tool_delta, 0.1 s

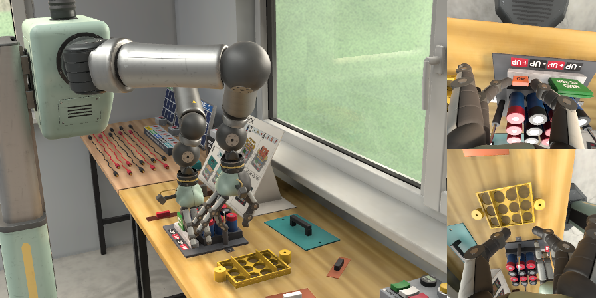R 4 614 1341, 0 100 0, -95 0 -33, 37, tips 0 -28 145, 23 102 129, 0 27 147, -23 102 129. L -124 702 1494, 0 100 0, -39 0 92, 32, tips 0 25 144, 23 -88 141, 0 -24 146, -23 -82 143. Base. Camera 754, -1 29 96, 100 4 0

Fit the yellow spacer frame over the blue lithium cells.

R502493507500500527499t500500500i500500500m500499500r500500500 L501508475500500504501t500501500i500492494m500500500r500485490 B500500500
